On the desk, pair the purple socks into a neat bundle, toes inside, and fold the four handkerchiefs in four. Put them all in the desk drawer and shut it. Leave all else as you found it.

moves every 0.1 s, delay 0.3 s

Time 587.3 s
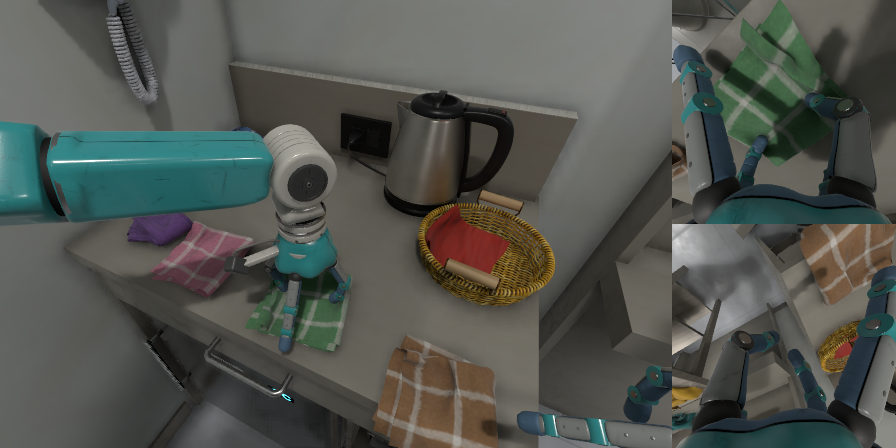C542 R560576270504594534510466593018t500485623i596500609m500516623r404500609e608476271 L488598324500600500403500525062t500538623i593500611m500462623r407500612e426526289 E513541

L507500488500504500500t500499500
L507500487500503500500
L506500487500503500500
L506500488500503500500
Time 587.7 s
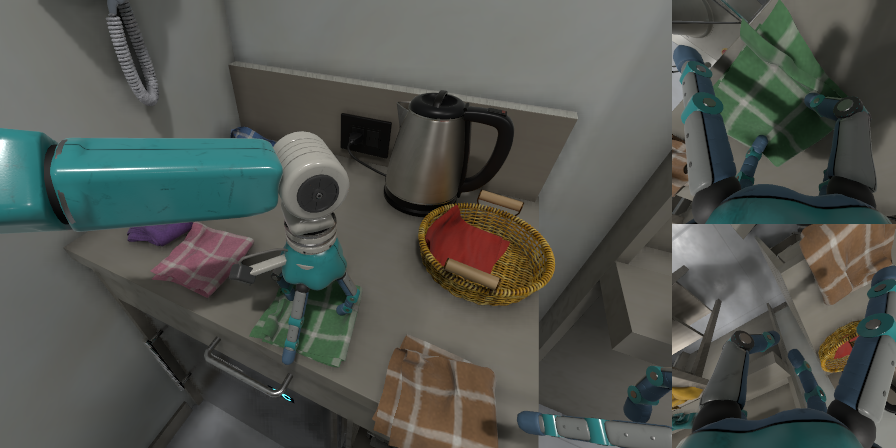C542 R560576270504594534510466593018t500485623i596500609m500516623r404500609e608476271 L491598319500600500405500531062t500538623i593500611m500462623r407500612e427527289 E513541

L505500488500503500500
L505500487
L505500487500502499500
L505500487500503499500
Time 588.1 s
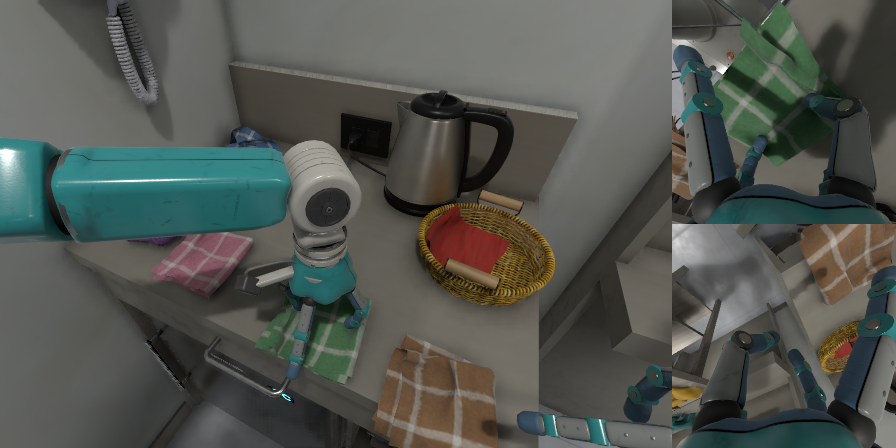C542 R560576270504594534510466593018t500485623i596500609m500516623r404500609e608476271 L494598315500600500406500535062t500537623i593500611m500462623r407500612e428528288 E513541

L504500488500503500500
L504500489499503500500
L503500490
L502500492500501500500t500501500
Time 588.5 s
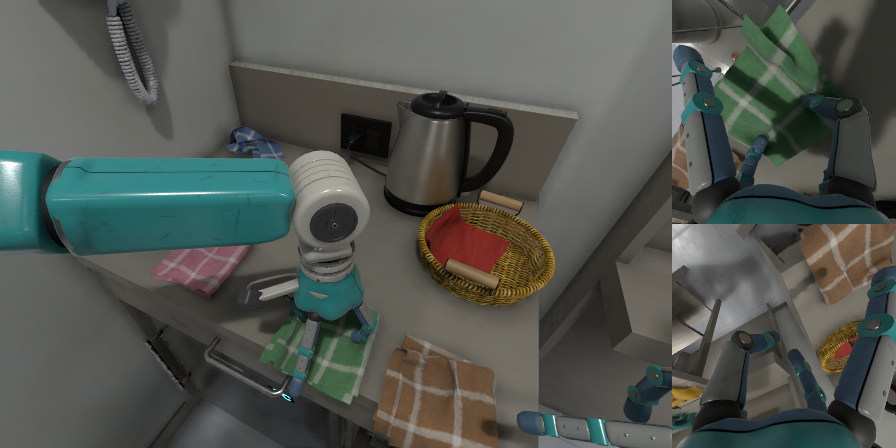C542 R560576270504594534510466593018t500485623i596500609m500516623r404500609e608476271 L496598309500600500408500539062t500537623i593500611m500462623r407500612e428529286 E513541

L501501495500501500500
hold
hold
Lm500499501
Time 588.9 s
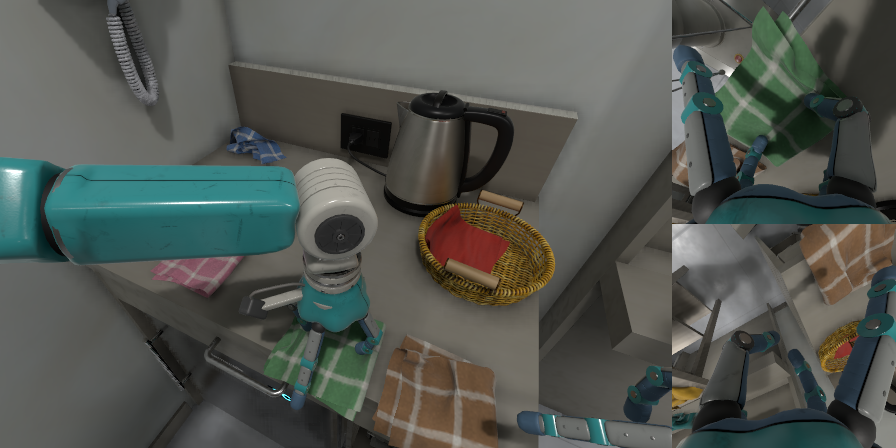C542 R560576270504594534510466593018t500485623i596500609m500516623r404500609e608476271 L497598306500600500409500541062t500538623i593500611m500462623r407500612e429530286 E513541

L500497500
L499491501
L496485503t500499500
L493483506m500501499
L489484510
L483486514
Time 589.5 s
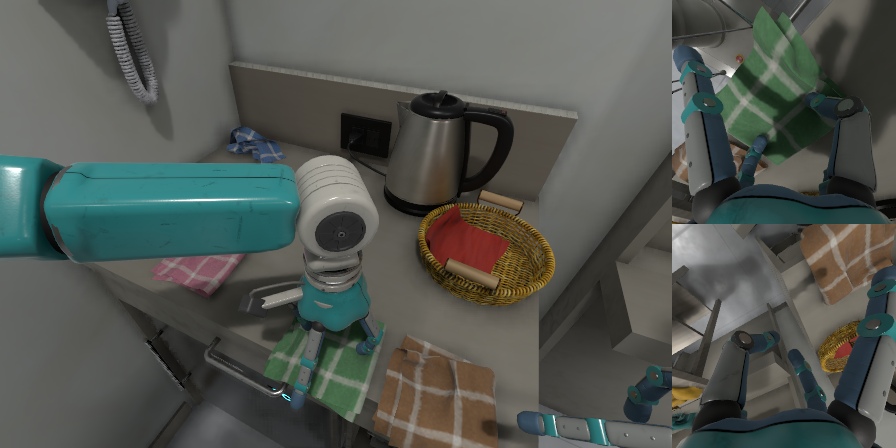C542 R560576270504594534510466593018t500485623i596500609m500516623r404500609e608476271 L497598306500600500409500542063t500538623i593500611m500462624r407500612e429530286 E513541

L477488517
L472490521
L469492523500499500500
L467494523
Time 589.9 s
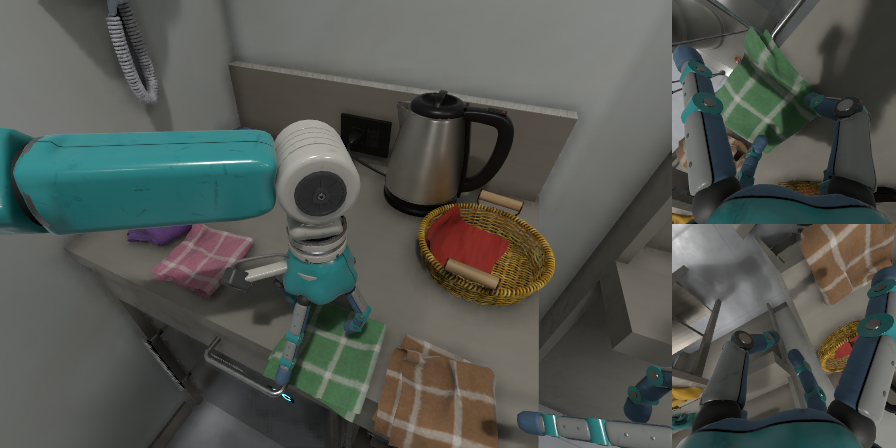C542 R560576270504594534510466593018t500485623i596500609m500516623r404500609e608476271 L492590311500600500409500542062t500537623i593500611m500462623r407500612e423527289 E513541

L467495523
L468496523
L468498523
L468500522
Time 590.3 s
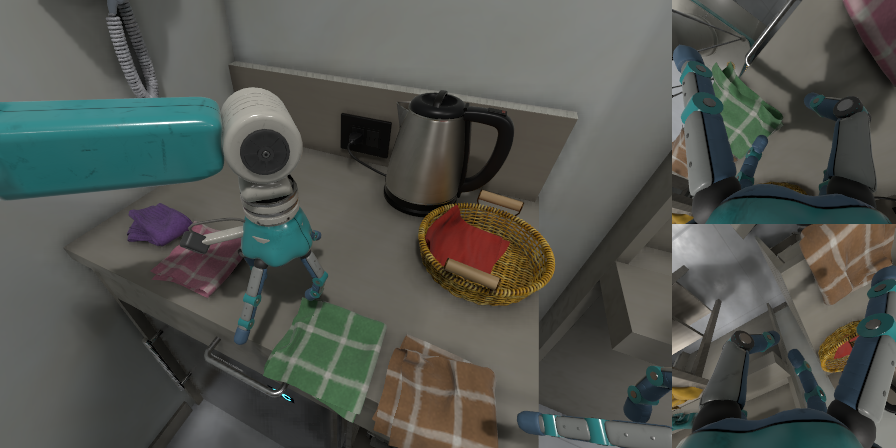C542 R560576270504594534510466593018t500485623i596500609m500516623r404500609e608476271 L479587320500600500409500541061t500537623i593500611m500463623r407500612e413523291 E513541

L468500523
L469501523
L470502522
L471503521
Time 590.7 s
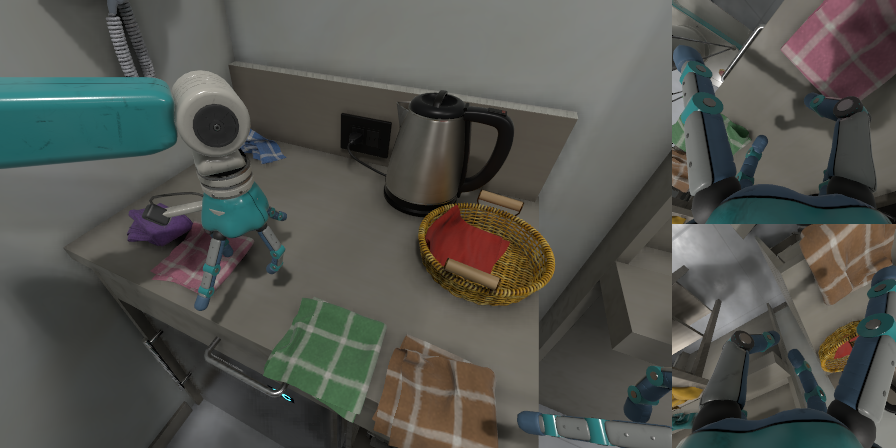C542 R560576270504594534510466593018t500485623i596500609m500516623r404500609e608476271 L465587331500600500409501541061t500537623i593500611m500463623r407500612e405519292 E513541

L474504518
L480508514
L486512509
L491514506
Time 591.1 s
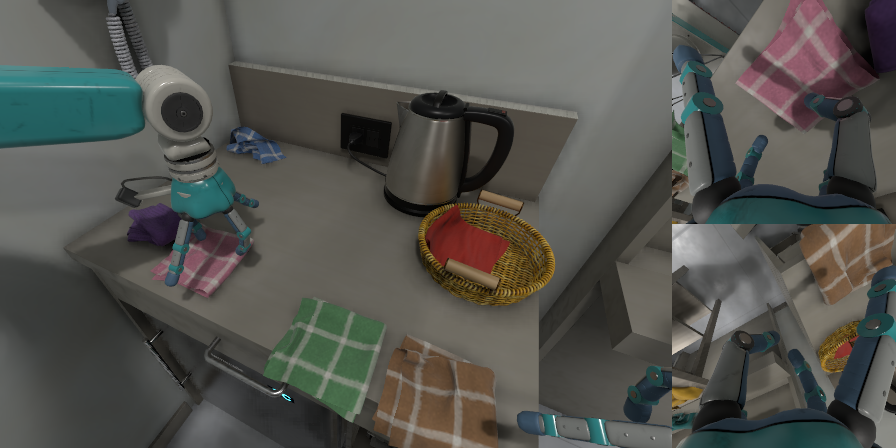C542 R560576270504594534510466593018t500485623i596500609m500516623r404500609e608476271 L451588341501600499409501541061t500537623i593500611m500463623r407500612e400516292 E513541

L494513503
L497507501
hold
L500499499
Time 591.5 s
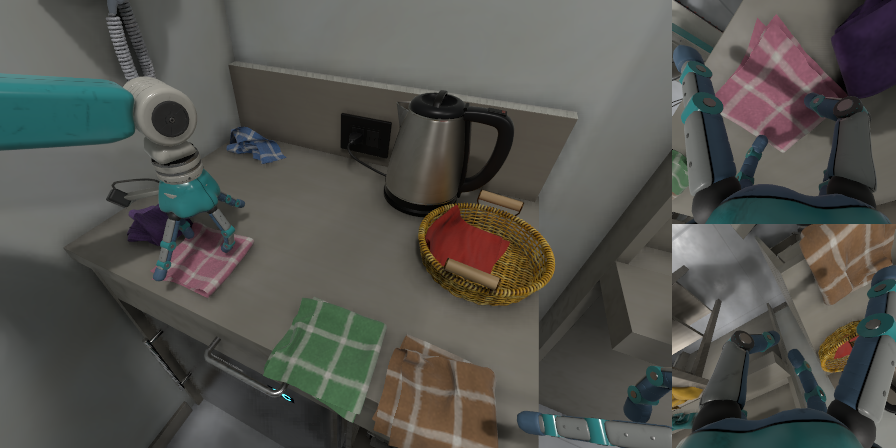C542 R560576270504594534510466593018t500485623i596500609m500516623r404500609e608476271 L444593346501600499409501541061t500537623i593500611m500463623r407500612e401516292 E513541

hold
L500500499
L500503499501500501500
L500504499
L501502499
